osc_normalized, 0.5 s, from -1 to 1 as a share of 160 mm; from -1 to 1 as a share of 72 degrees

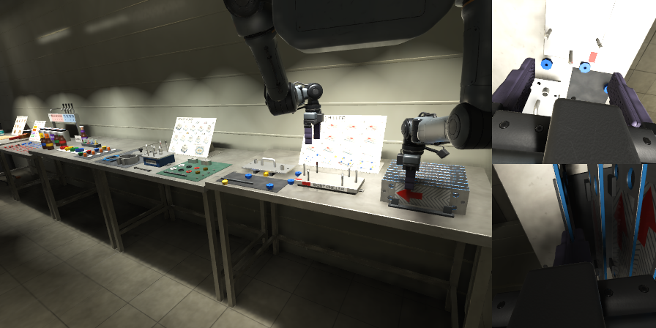R 341 -226 89, 0 -1 -100, 96 -28 0, 3. L 539 128 216, 0 0 -100, -96 28 0, 94. Base. Camera -701 33 505, 90 31 -30, 30 -95 -8

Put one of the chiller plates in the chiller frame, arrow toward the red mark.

[0.012, 0.007, 0.475, 0.000, 0.000, -0.003, 1.00, 0.000, 0.000, 0.000, 0.000, 0.000, 0.000, -1.00, 0.000, 0.000, 0.000]
